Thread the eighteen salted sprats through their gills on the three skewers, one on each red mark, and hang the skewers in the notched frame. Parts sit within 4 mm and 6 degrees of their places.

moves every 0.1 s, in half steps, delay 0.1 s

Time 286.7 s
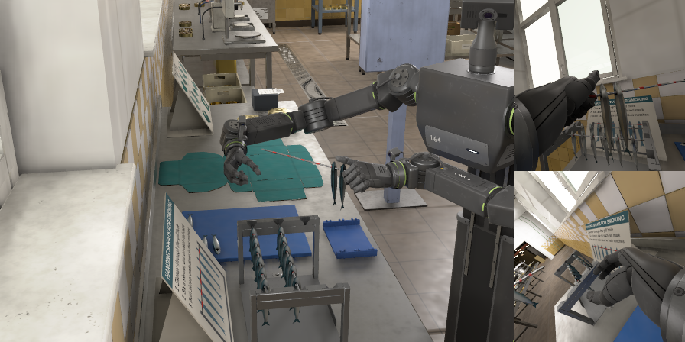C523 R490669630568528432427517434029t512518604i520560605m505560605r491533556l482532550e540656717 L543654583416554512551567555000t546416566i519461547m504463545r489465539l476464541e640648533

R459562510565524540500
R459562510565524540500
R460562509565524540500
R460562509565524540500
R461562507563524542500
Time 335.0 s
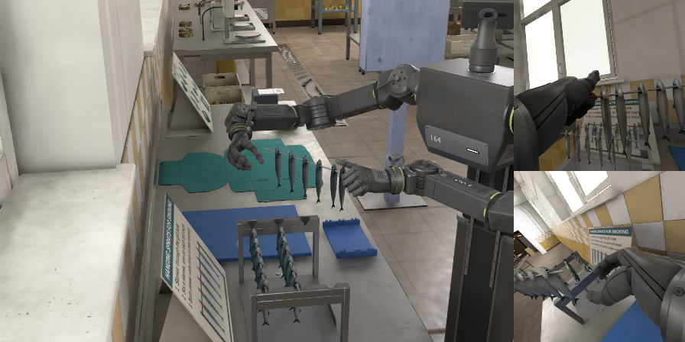C523 R493660635562544435427502432029t512519605i520560605m506560605r491534555l482533550e543656723 L542655584415549517549567556000t546416566i519461547m504462545r490465539l475464538e642651534

R475492507534504570500
R475492507534502570500
R478492507536502571500e496464517
R477492506534502570500e496462517
R478494507534502570500e500470517
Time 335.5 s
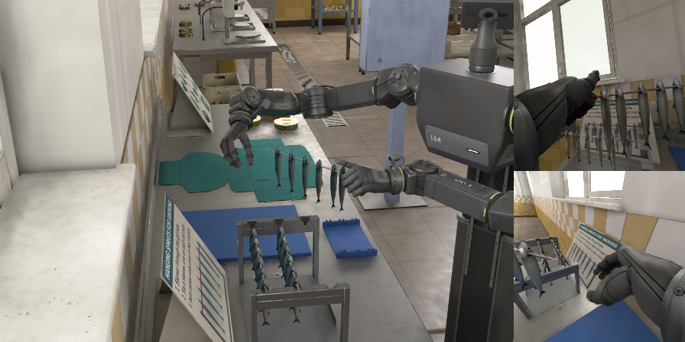C523 R486661637530581449429483432029t512519605i520560605m506560605r491534555l482533550e541648726 L542655584415549517549567556000t546416566i519461547m504462545r490465539l475464538e642651534

R479496505532502569500
R479496505532502569500
R483496503529502559500
R489498502522502545500
R494498501515502530500
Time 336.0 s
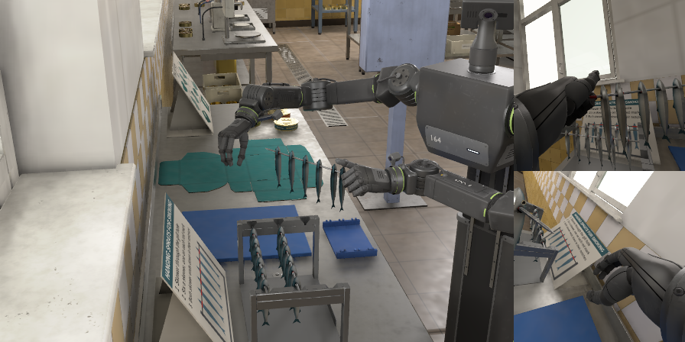C523 R480661639486594470440468427029t512519605i520560605m506560605r491534555l482533550e542643729 L542655584415549517549567556000t546416566i519461547m504462545r490465539l475464538e642651534

R497498500507500517500
hold
hold
hold
hold
B501503497
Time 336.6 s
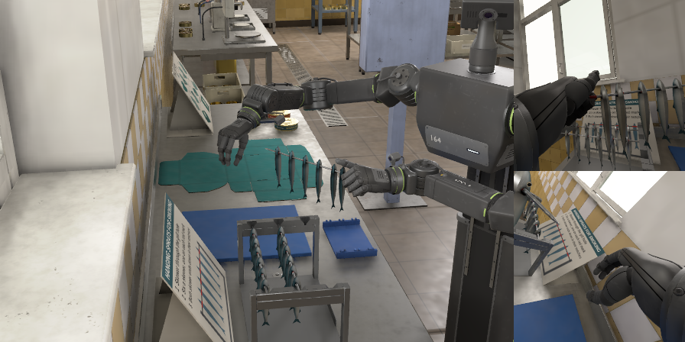C523 R479661639479594473443466425029t512519605i520560605m506560605r491534555l482533550e542643729 L542655584415549517549567556000t546416566i519461547m504462545r490465539l475464538e642651534

B504513488
B508526475
B513538462
B517547453
B519553446
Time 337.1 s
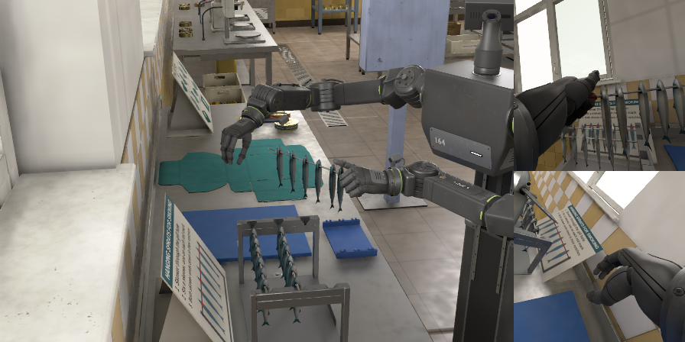C523 R481661641477594474438466430029t512519605i520560605m506560605r491534555l482533550e550643726 L540655583416549523553567552000t546416566i519461547m504462545r490465539l475464538e637651524

B520556443
B521556444
B519552448
B516545455
B512535465
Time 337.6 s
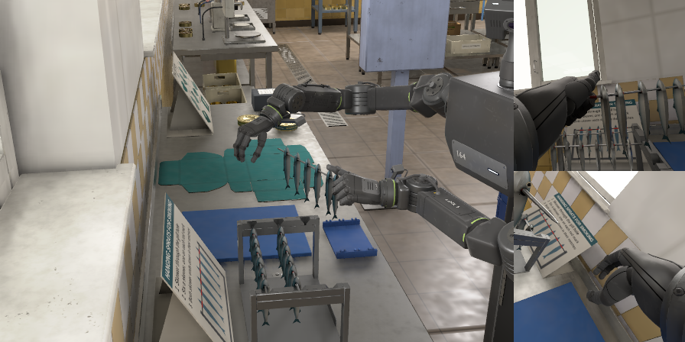C523 R490661644472594480425466444029t512519605i520560605m506560605r491534555l482533550e575643714 L535656574422549539563567540000t546416566i519461547m504462545r490465539l475464538e618651499

B507522478
B503509491
hold
hold
hold
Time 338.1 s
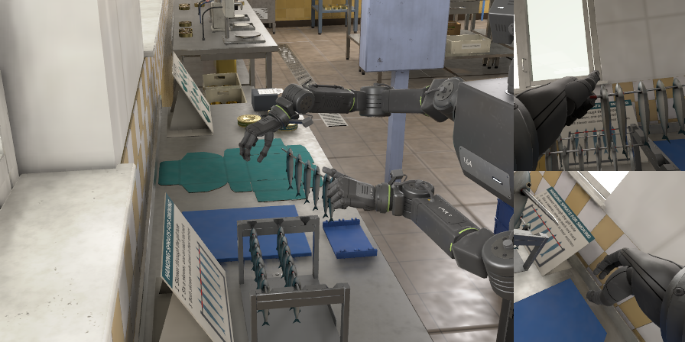C523 R493661645471594482421466450029t512519605i520560605m506560605r491534555l482533550e583643709 L534655572425549545565567535000t546416566i519461547m504462545r490465539l475464538e610651491

hold
hold
hold
hold
hold
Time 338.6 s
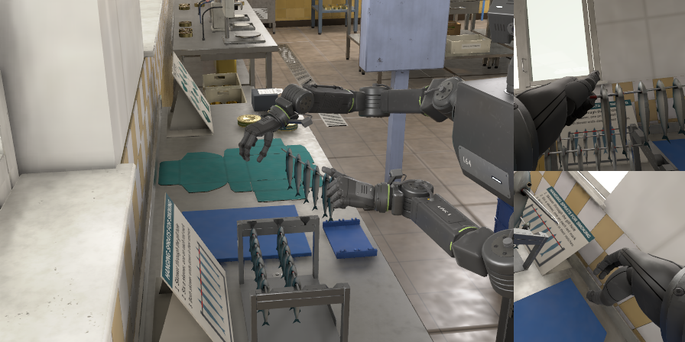C523 R493661645471594482421466450029t512519605i520560605m506560605r491534555l482533550e583643709 L533656572425549545565567535000t546416566i519461547m504462545r490465539l475464538e610651491

hold
hold
hold
R513500485501496498500 L501500484502502501500
R525506471501492498500 L499500470500506503500
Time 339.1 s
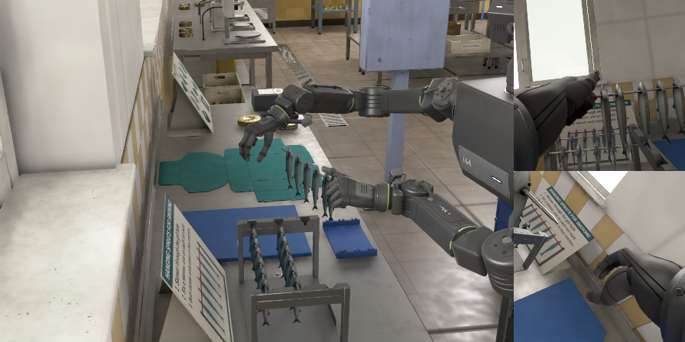C523 R493661646471594482421466450029t512519605i520560605m506560605r491534555l482533550e583643709 L533655573425549545565567535000t546416566i519461547m504462545r490465539l475464538e610651491

R546512442503484495500 L494502442500514503500
R566520417506476495500 L490504417499520504500
R578524398507470493500 L486504395498524506500e581470440
R580524395507468493500 L484506384498526506500e585474445
R569520412506472492500 L483506381498528506500e581486457
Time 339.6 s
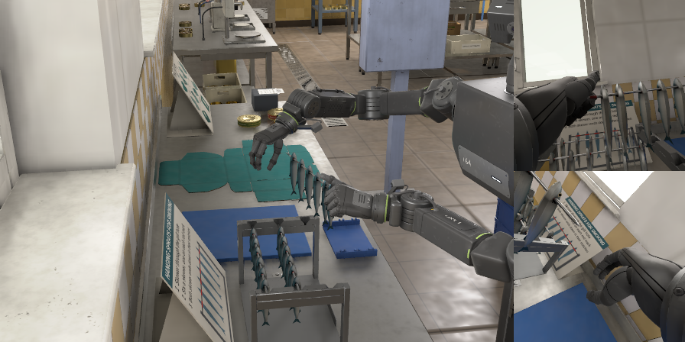C523 R501664634476595481426469440029t512519605i520560605m506560605r491534555l482533550e582645707 L531656562429548551567569529000t546416566i519461547m504462545r490465539l475464538e620648483

R553514435505480493500 L484508384499530504500e579520474
R532508461501488496500 L485514392496528502500e569556495
R517504483 L489526404493524500500
L494542428487516498500
R506500499500498500500 L498556454482508495500
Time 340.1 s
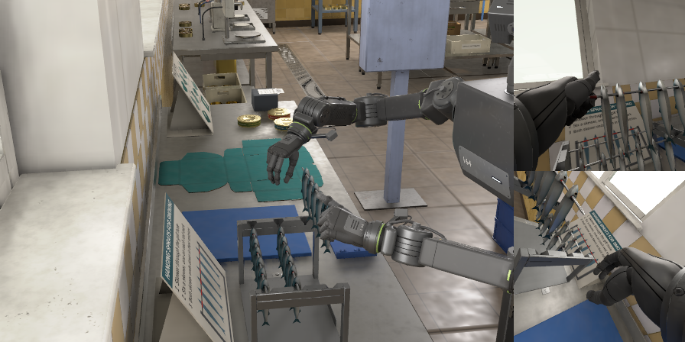C523 R511667622482597481433474430029t512519605i520560605m506560605r491534555l482533550e579649704 L528658540438547564569571514000t546416565i519461547m504462545r490465539l475464538e635652478

L500564478477502494500
L502562494477500494500
L503554500480500493500
L503540502483500496500
hold
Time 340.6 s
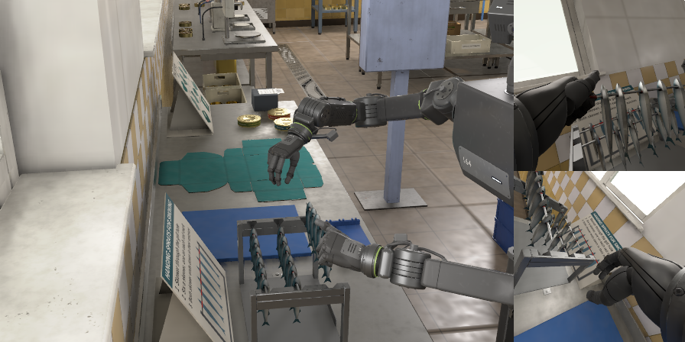C523 R511667622482597481434474429029t512519604i520560605m506560605r491534555l482533550e579649704 L527670535443557558572570502000t546416565i519461547m504462545r490465539l475464538e637657480

L503510500
L503502500
hold
hold
hold
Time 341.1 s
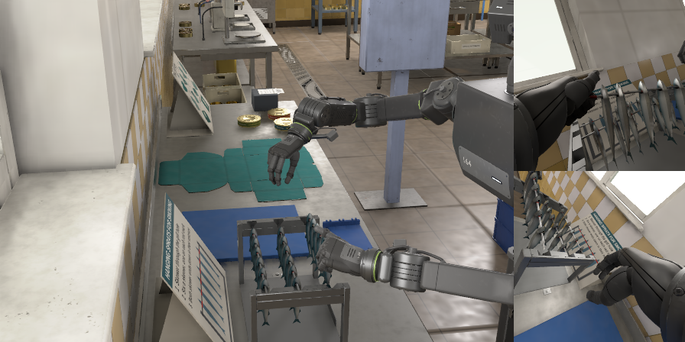C523 R511667622482597481434474429029t512519604i520560605m506560605r491534555l482533550e579649704 L527673535443561556572569498000t546416565i519461547m504462545r490465539l475464538e636656479

hold
hold
R502498501 L503496502
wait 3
L502498501
Rt500497501i499504501m499497498
Rt500488502i497514502m499486489
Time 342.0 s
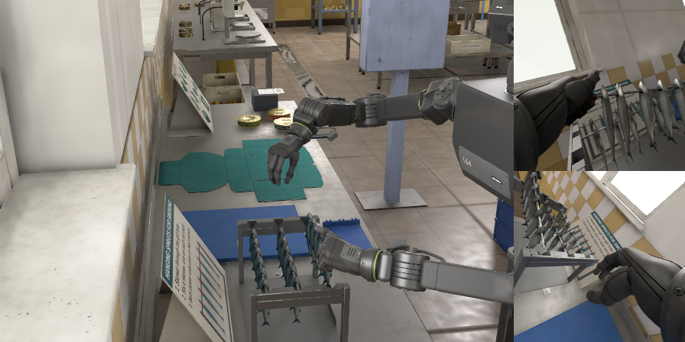C523 R511667622482597481434474429029t512518605i520560605m506560605r491534555l482533550e579649704 L527673535443561556572569499000t546416565i519461547m504462545r490465539l475464538e636655479

Rt500479500i496523500m499478474
Rt501476498i496523498m500481467
Ri495514497m501492474
Rm501499484
Rt500497499i498502499m500500493
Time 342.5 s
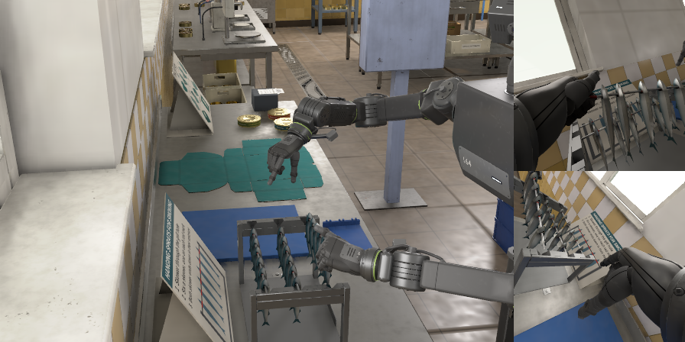C523 R511667622482597481434474429058t513492604i514588604m505537568r491534555l482533550e579649704 L527673535443561556572569499000t546416565i519461547m504462545r490465539l475464538e636655479

Rm500500496
Rt500506501i500498501
Rt500512501i500492501 L504502501501498498500
Rt500515501i500489502 L504506501501498496500
Rt500512500i500488500 L504512501503496492500
Rt500511500 L506518499503496492500
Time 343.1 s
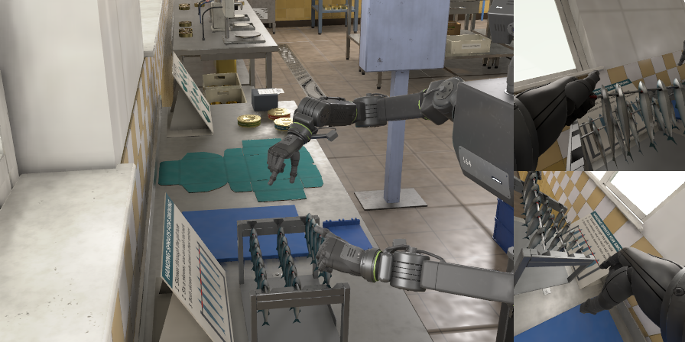C523 R511667622482597481434474429044t513501605i513579607m505537562r491534555l482533550e579649704 L527674535443561555573568499000t546416565i519461547m504462545r490465539l475464538e636655479

R504500498t500513500i500497498 L506522499503496492500
R505498493500502500500t500513500i500494499 L506522499
R511496474498508499500t500510500i500489500 L503520500501498496500
R517494451497516498500t500509500i500488500 L503516500498500496500
R525492425495524497500t500503500i500488500 L503512502496500495500
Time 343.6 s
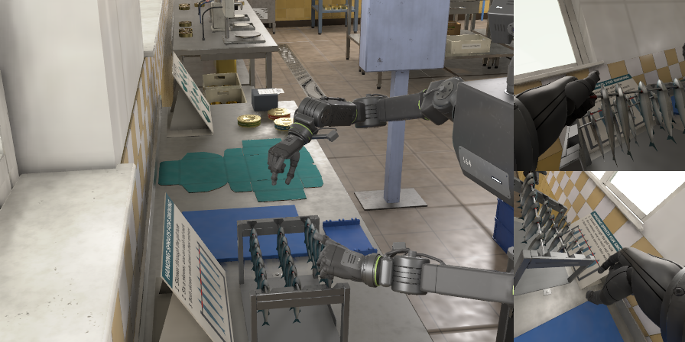C523 R512667620482597481433474430020t513520605i513567605m505537562r491534555l482533550e579650703 L528678535445563555576565501000t546416565i519461547m504462545r490465539l475464538e635654479

R533488404492528497500t500504500i500490500 L504508501493500493500
R537486391491532496500t500504498i500496499 L504504501492498490500
R539484385490534498500t500501500i500499500e442528406 L506502499489498488500
R539484385491536496500t500501500i500498500e434502405 L506502499489498488500
R540484387490536498500t500505499i501493499m500500499r500500499l501500499e430476405 L506502499488498486500
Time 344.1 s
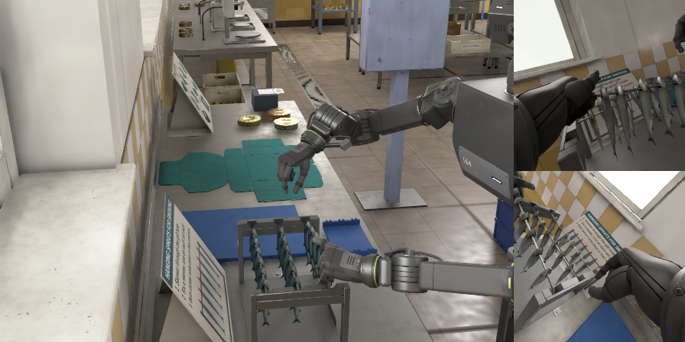C523 R517666602482596480420473445007t513526604i513555605m505537562r491534555l482533550e570658689 L528680535448568552579561499000t546416565i519461547m504462545r490465539l475464538e632646477

R542486383491534496500t499500500i500499500m500500501r500499500l501500500e419428410 L506502499488498486500
R542486383491534496500t500499500i500501500m500500501e410364408 L504502498488498486500
R541486385491534496500i499502501r500500501e413310400 L504500498491500489500
R537486391491534496500e433286380 L504500498493500493500e487474501
R534488395491536496500e461292360 Le489476502
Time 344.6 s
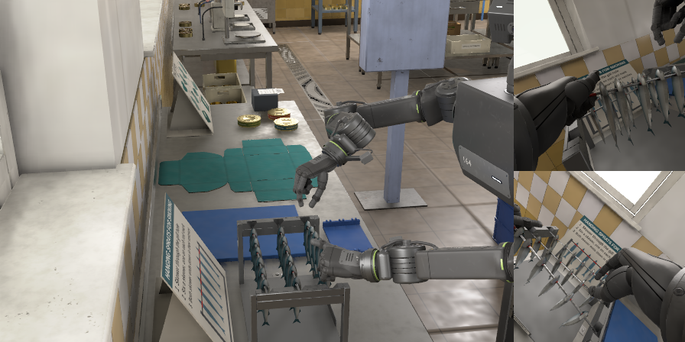C523 R525663578480595478409473467006t513526604i513553605m505537563r491534555l482533550e554641670 L529681534454576546584554496000t546416565i519461547m504462545r490465539l475464538e628635476

R531488400492536497500e488320346 L503498500497500498500
R528490407494532498500e508362352
R523494414494526498500e519406367
R520502426e522440391
R515510437e523460411 L502498504
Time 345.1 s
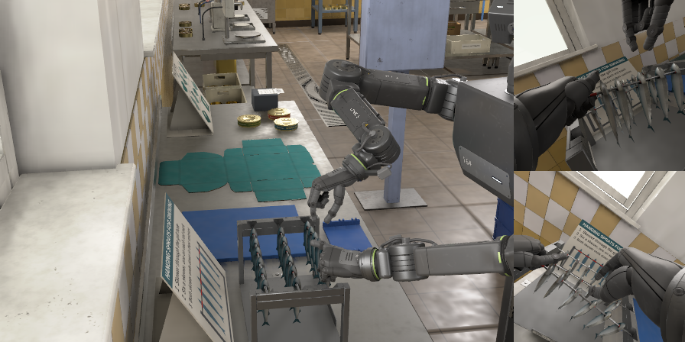C523 R531662557477595478404474490006t513526604i513553606m505537563r491534556l482533550e550608642 L529682534455578544585552495000t546416565i519461547m504462545r490465539l475464538e626631476

R512514445e524470424
R510516451e523478433
R507512461500500500500e521482446
R507508473e516486460
R503504485e511492474
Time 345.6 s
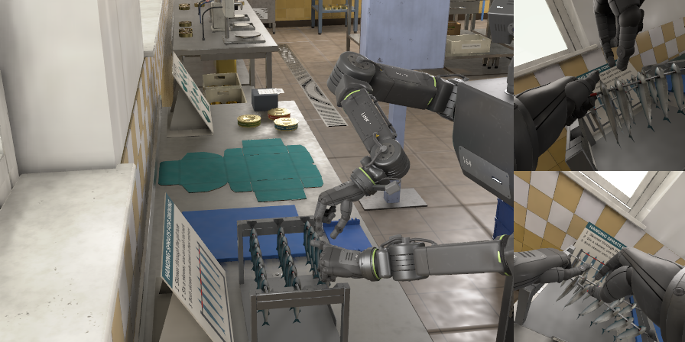C523 R533664545477595478403475493006t513526604i513553606m505537563r491534556l482533550e554601626 L529682534455578544585552495000t546416565i519461547m504462545r490465539l475464538e626631476

hold
R503500500
hold
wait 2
R502498504
R501498506 L502498504
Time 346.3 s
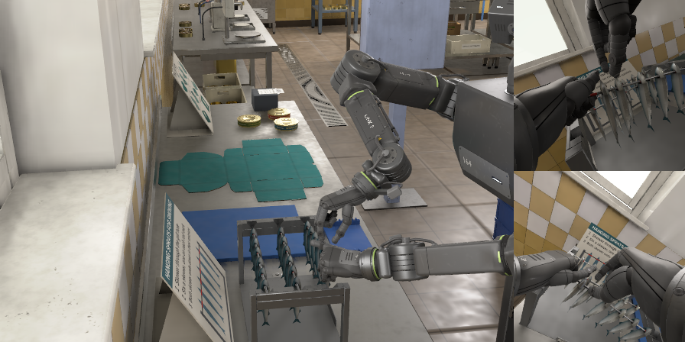C523 R534665542477595478403475493006t513526604i513553606m505537563r491534556l482533550e556600623 L529682534455578544585552495000t546416565i519461547m504462545r490465539l475464538e626631476

L501498506
hold
hold
hold
R500506503
R499514502
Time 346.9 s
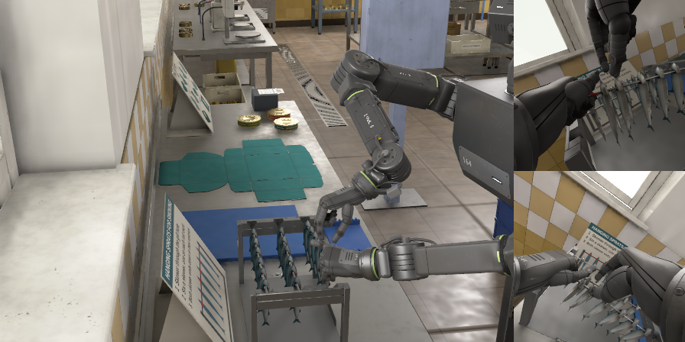C523 R534665543477595478404475493006t513526604i513553606m505537563r491534556l482533550e556600624 L529682534455578544585552495000t546416565i519461547m504462545r490465539l475464538e626631476

R496524499
R494530498
R492534497
R493534495
R493530495
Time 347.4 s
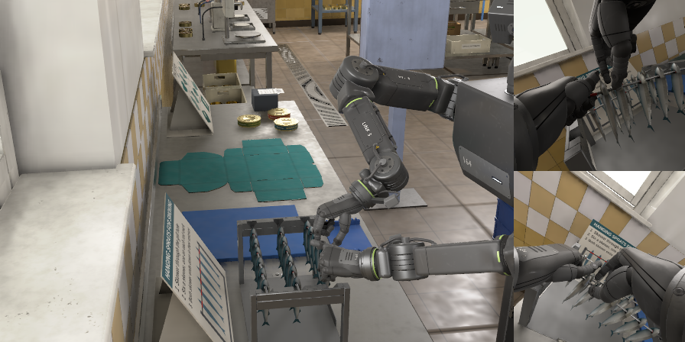C523 R532671542477595478403475493006t513526604i513553606m505537563r491534556l482533550e555603622 L529682534455578544585552495000t546416565i519461547m504462545r490465539l475464538e626631476

R495522497
R498514499
hold
hold
hold
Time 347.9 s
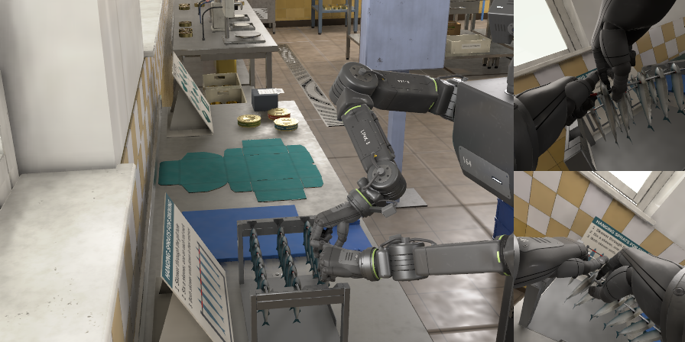C523 R531674541477595478404475493006t513526604i513553606m505537563r491534556l482533550e555607621 L529682534455578544585552495000t545416565i519461547m504462545r490465539l475464538e626631476

hold
Rt500503500i501495500
Rt500504500i501494500
Ri501494499
Rt500504500i501494499
Rt500504500i501495500
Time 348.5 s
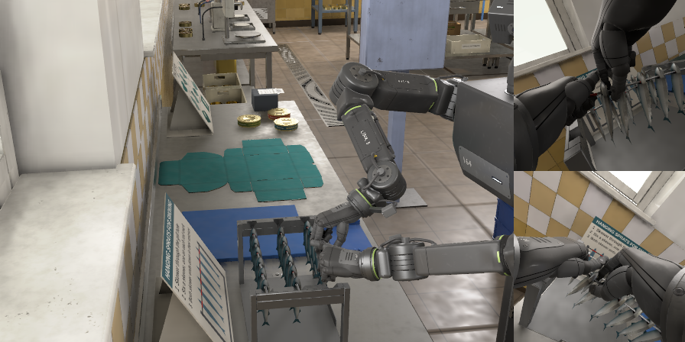C523 R531674541477595478404475493000t513529604i514548606m505537563r491534556l482533550e555607621 L529682534455578544585552495000t545416565i519461547m504462545r490465539l475464538e626631476

hold
Rt500504500i500497499
Rt500504500i500498499
Rt500501500i500497499
Rt500504498i501493498m500500499r500500499l500500499
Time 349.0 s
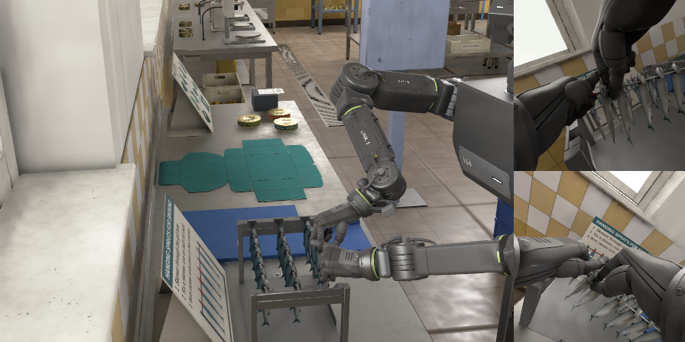C523 R531674541477595478403475493000t513534605i514544605m505537563r491534556l482533550e555607621 L529682534455578544585552495000t545416565i519461547m504462545r490465539l475464538e626631476

Rt500506497i501490497m500500497r500500497l500500498
Rt500504498i501493497
Rm500500497r500500498l501500498
Rm500500497r500500498l501500498
Rt501506498i501494498r500500498
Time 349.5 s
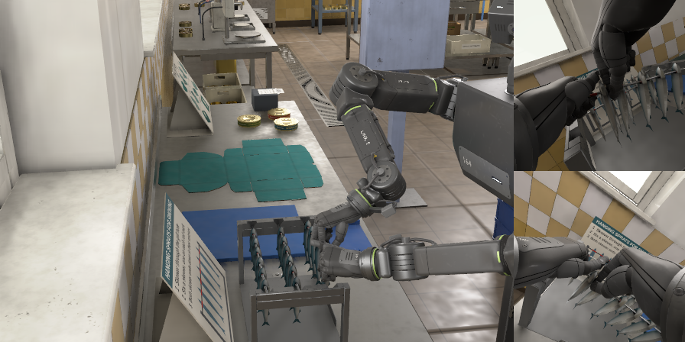C523 R531674541477595478403475493000t513533604i514541605m505537559r492534553l483533548e555607621 L529682534455578544585552495000t545416565i519461547m504463545r490465539l475464538e626631476

Rt501508497i501492497m500500497r500500498l500500498 L502498501i500500498m500499498r500499499l500501500
Rt501510497i502491497r500500498 L502498497t503501500i499501511m500502512r500503513l501503510
Rt501509497m500500498r500500498l500500498 L505496486t507503501i499491530m500492534r500496533l501497526
Rt501505499i501495498m500500498r500501498l500501499 L506492470t507503501i500471539m500472545r499473547l498480534
Ri499497499m500501499r500501499 L510488454t506503501i501470528m500465534l497478526
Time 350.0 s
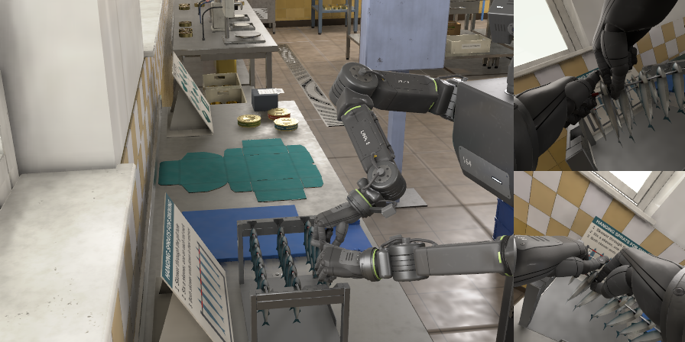C523 R531675541477595478403475493000t513533604i516540605m505537555r492534550l482533545e555607621 L529682534455578544585552495000t548417566i519463560m504465559r490469553l477468549e627631476

R502502501502500501500r500502500l500501500 L514486439m500477514r499477515l497484512
R502506501504500501500t501508498i500496499m500500501e504498491 L519484428m500489504r499490504l499493504
R503514500509500501500t500508498i501494498r500500501 L530482419m500495501r500493501l499495501
R504522498512500501500m500499502l500500501 L537480419
R505528496513500502500m500500501 L538482429r500497500l500498500
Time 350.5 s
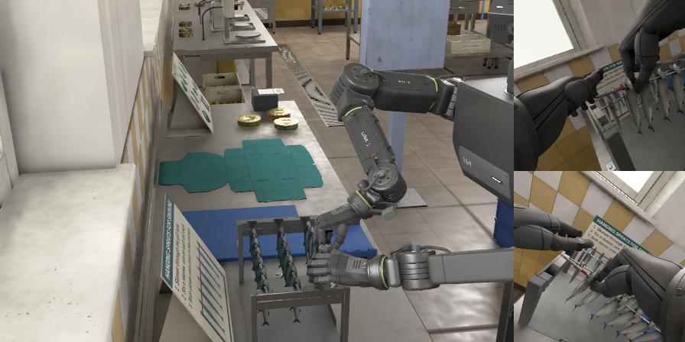C523 R531676541477595480404475493000t513533605i514541605m505537555r492535549l482534545e555607619 L532679521455578544585552495000t554420567i520433588m504431593r489437589l473445576e636633473

R505532496516500501500e506528475 L532486447
R502532497516500501500e503536478 L520490468
R503528500515500503500e502540480
R502524501513500502500e501536484
R502520501510500502500e501534488
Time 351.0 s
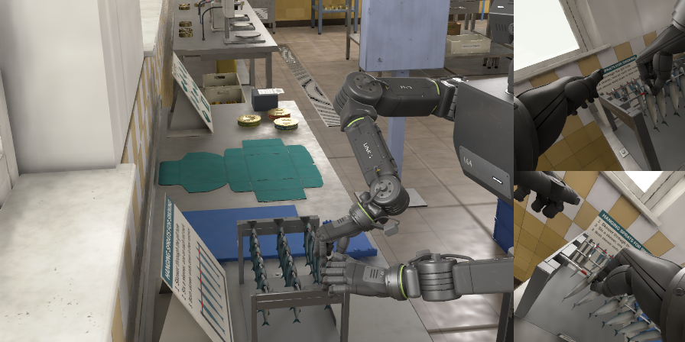C523 R532682540476596490404475490000t512533605i514541605m505537556r492535550l482534545e556612615 L537677510455578544585552495000t554420567i520433588m504429593r489434589l473443576e645634471

R503518502509500501500e500530493
R503514502e499530494
R503510502504500501500e497530500
Rt501508498i501492497e497526500
R503504502t502509497i502491496r500501499l500500499
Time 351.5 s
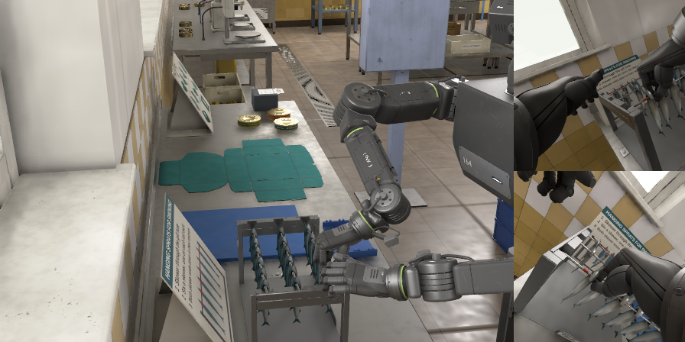C523 R532685540475597496404474489000t512534605i514542605m505537556r492535550l482534545e556618614 L537677510455578544585552495000t554420567i520433588m504429593r489434589l473443576e645634471

Rt502510497i502489496m500500499l500501499 L502498504
Rt502511496i502488495m500500498r500501498l500501498
Rt502512495i501487494
Ri502485494m500501498r500500498
Rt502506498i500491497m500501498r499501498l500501499
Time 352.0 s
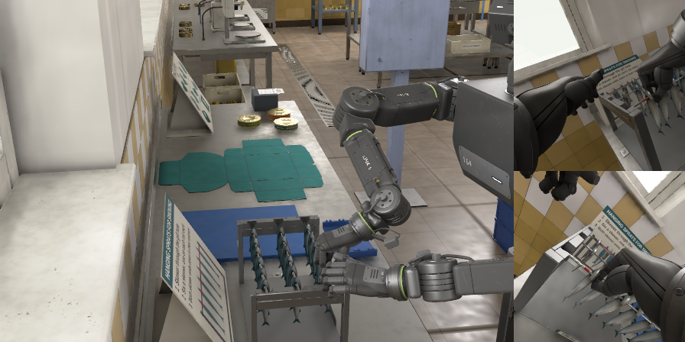C523 R532686540475597497404474488000t512535604i516542605m505537554r492536548l481535544e556620614 L537677510455578544585552495000t554420567i520433588m504429593r489434589l473443576e645634471

Rt501503499i499494498m500500501r499500500l501500500
Rt502503499i501495498r500500501l500499501
Rt501500499i500499499m500499504r500500503l501499503
Rt501496499i499505500m500499506r500499504l501498504
Rt501494500i499511501m500499507r500498506l500499504
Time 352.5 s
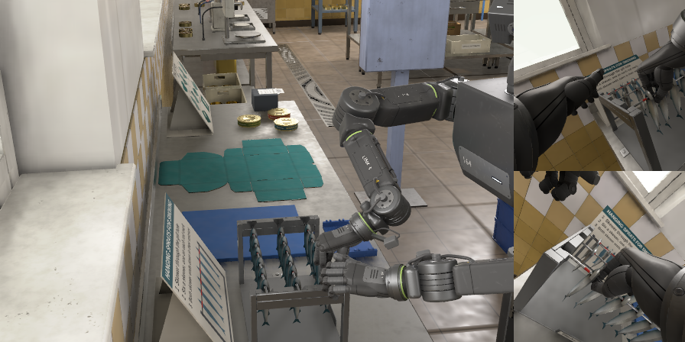C523 R532686540475597496404474488000t511534604i515543605m505537555r491536548l482534544e556620614 L537677510455578544585552495000t554420567i520433588m504429593r489434589l473443576e645634471

Ri499512501m500500505
Ri498511500r500499503
Rt500499500i498508498l501500501
Ri500499498r500500501l501500501
R500498503t500501500
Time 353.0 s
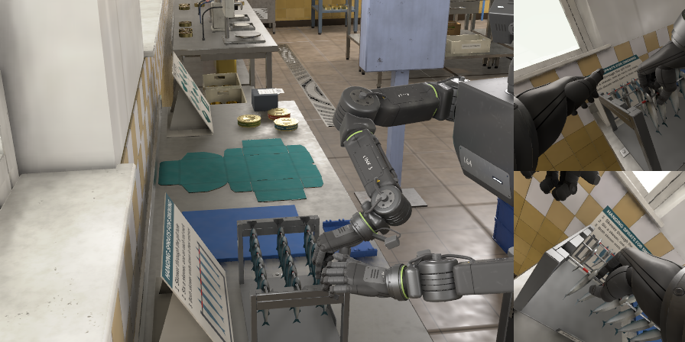C523 R532686540475597496404474488005t512528604i513554606m505537562r491534555l482533549e556620614 L537677510455578544585552495000t554420567i520433588m504429593r489434589l473443576e645634471

R502494501502500501500i500496500l500500501
R503492500i500498500
R503492495
R504494491
R506496485
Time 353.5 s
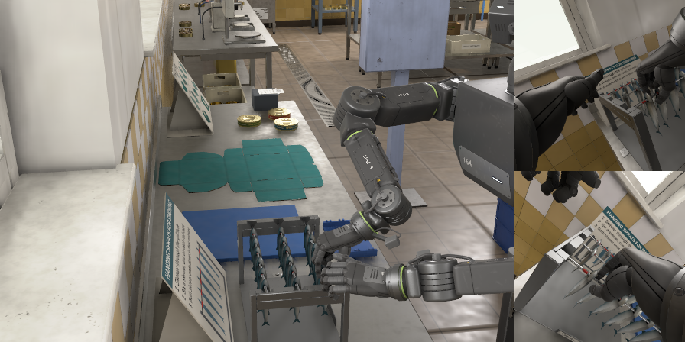C523 R532685539474597497404474488002t512529604i513550605m505537562r492534555l482533550e556619613 L537677510455578544585552495000t554420567i520433588m504429593r489434589l473443576e645634471

R505498482
R504498483
R503498485
hold
R501498496
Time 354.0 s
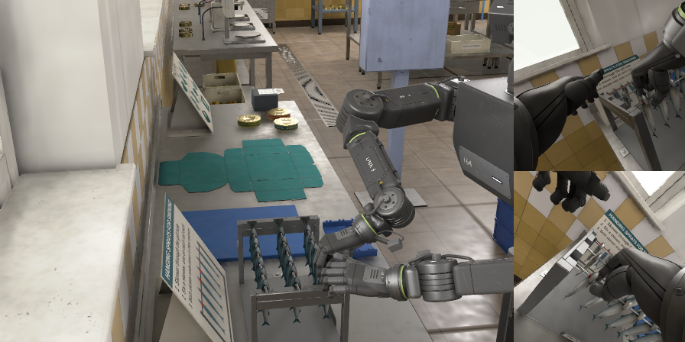C523 R533685536474597497404474488002t512529604i513550605m505537562r492534555l482533550e557620610 L537677510455578544585552495000t554420567i520433588m504429593r489434589l473443576e645634471

R503498500
hold
R502498504
R501498506
hold
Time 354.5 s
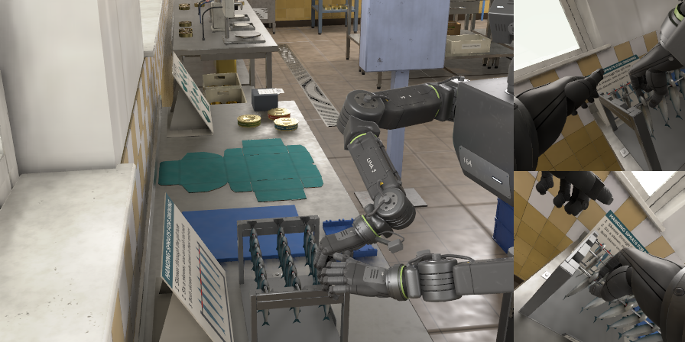C523 R533685535474597497404474488002t512529604i513550605m505537562r492534555l482533550e558621610 L537677510455578544585552495000t554420567i520433588m504429593r489434589l473443576e645634471

hold
hold
Rt500497500i500502500 L508490503
Rt500492500i499508500 L515480503
Rt500487500i499513500 L528462502
